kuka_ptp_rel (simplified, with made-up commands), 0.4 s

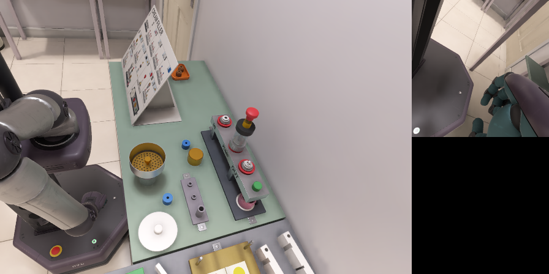R joints 92 57 14 123 0 37 -161, 124 -179 578, 0 0 -100, 17 99 0, 12, tips 17 28 106, 17 66 108, 7 44 74, -10 40 66, -22 39 59. Torso joints 520. Base. Camera 258 -582 1476, 34 56 -75, 93 -31 19

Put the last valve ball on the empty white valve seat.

PTP_REL {A1 -0.07, A2 0.02, A3 -0.01, A4 -0.08, A5 0.07, A6 0.05, A7 -0.01}
SET_torso({t1 -36.0})
